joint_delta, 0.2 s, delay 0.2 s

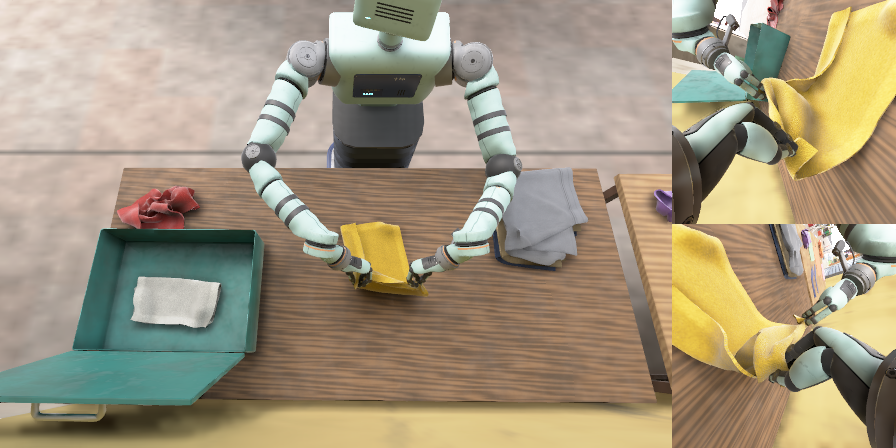R joints 86 44 -61 69 115 -62 -46, 673 -79 139, 42 0 -91, -1 100 0, 0, tips 13 29 105, 18 42 105, 3 42 105. L joints 74 34 -33 70 99 -80 -38, 673 84 140, 42 0 -91, -3 100 -2, 0, tips 10 -34 104, 17 -34 102, 4 -43 105. Torso joints 183. Base. Camera 854 -129 1135, -33 -1 -94, -1 100 -1

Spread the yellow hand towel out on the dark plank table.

R507551480598457544549500t505535481i497476486m501488494 L495527497566507484558500t507468481i498515490m500512494 T501 B500500500
